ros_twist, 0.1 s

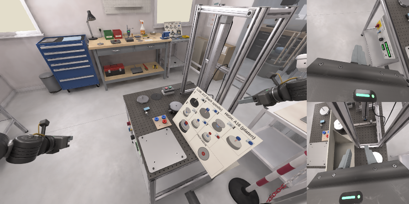R 506 -580 1080, 64 21 -74, 31 -95 0, 40. L 558 329 942, 65 -16 -74, -24 -97 0, 0. Base. Camera 133 -18 1478, 74 -16 -65, -21 -98 0

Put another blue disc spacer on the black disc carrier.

right_twist: {linear: {x: 0.011, y: 0.233, z: 0.129}, angular: {x: -0.01, y: 0.14, z: -0.29}}
right_gripper: {position: 0.040}
left_twist: {linear: {x: 0.000, y: 0.000, z: 0.000}, angular: {x: 0.00, y: 0.00, z: 0.00}}
left_gripper: {position: 0.000}
cmd_vel: {linear: {x: 0.000, y: 0.000}, angular: {z: 0.00}}
